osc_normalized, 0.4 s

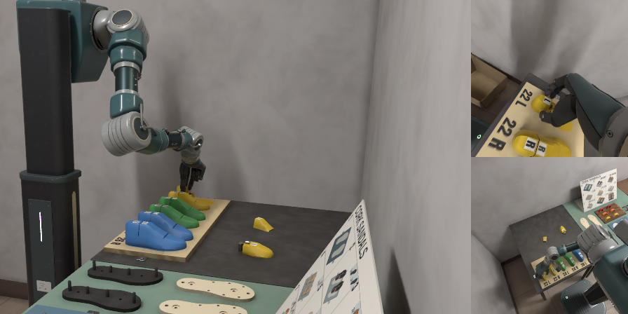R 274 -271 60, 0 15 -99, 100 3 1, 37, tips 15 20 125, 24 71 126, 6 72 126, -10 42 56, -22 41 51. Base. Camera -1208 -785 511, 95 22 -21, 23 -97 4

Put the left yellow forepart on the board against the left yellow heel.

[-0.315, -0.275, 0.189, -0.033, 0.006, -0.015, -0.23, 0.000, -0.045, 0.000, 0.000, 0.056, 0.000, 0.000, 0.053, 0.000, 0.001, -0.003, 0.043, 0.001, -0.007, 0.034, 0.000, 0.000, 0.000]
